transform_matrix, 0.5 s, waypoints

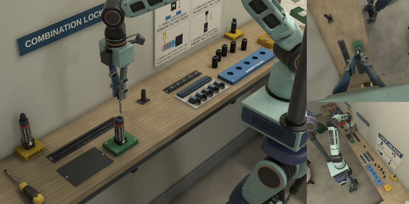R 379 431 217, -1 -1 -100, -100 0 1, 17. Base. Camera -614 1270 1154, 57 -56 -60, -71 -71 0
matrix: -0.002 -1.000 -0.008 0.379 -1.000 0.002 -0.009 0.431 0.009 0.008 -1.000 0.217; gripper: 0.017
base: 0.000 0.000 0.000

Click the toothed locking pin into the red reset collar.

matrix: -0.004 -1.000 -0.010 0.375 -1.000 0.003 0.006 0.439 -0.006 0.010 -1.000 0.212; gripper: 0.009
